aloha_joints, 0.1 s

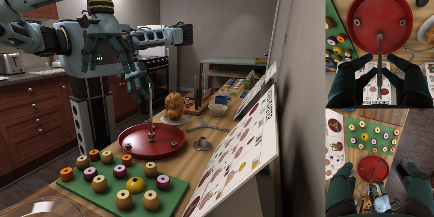R joints 105 48 -82 104 105 -106 -149, 443 -186 1126, 0 0 -100, -88 -47 0, 112, tips 19 -66 131, 19 66 131, -19 66 131, -19 -66 131. L joints 94 11 -94 115 70 -98 29, 394 -16 993, 42 12 -90, -27 96 0, 29, tips 19 22 131, 19 -22 131, -19 -11 132, -19 11 132. Torso joints 709. Base. Camera 929 -463 1197, -66 67 -34, 71 70 -2
[1.639, 0.191, -1.637, 2.008, 1.214, -1.718, 0.501, 0.26, 0.019, 0.022, 0.131, 0.019, -0.022, 0.131, -0.019, -0.011, 0.132, -0.019, 0.011, 0.132, 1.839, 0.832, -1.425, 1.816, 1.832, -1.855, -2.595, 1.00, 0.019, -0.066, 0.131, 0.019, 0.066, 0.131, -0.019, 0.066, 0.131, -0.019, -0.066, 0.131, 0.709, 0.000, 0.000, 0.000]

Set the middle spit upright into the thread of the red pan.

[1.644, 0.227, -1.639, 2.048, 1.200, -1.684, 0.425, 0.25, 0.019, 0.023, 0.131, 0.019, -0.022, 0.131, -0.019, 0.006, 0.124, -0.019, -0.006, 0.124, 1.839, 0.832, -1.425, 1.816, 1.832, -1.854, -2.594, 1.00, 0.019, -0.066, 0.131, 0.019, 0.066, 0.131, -0.019, 0.066, 0.131, -0.019, -0.066, 0.131, 0.709, 0.000, 0.000, 0.000]
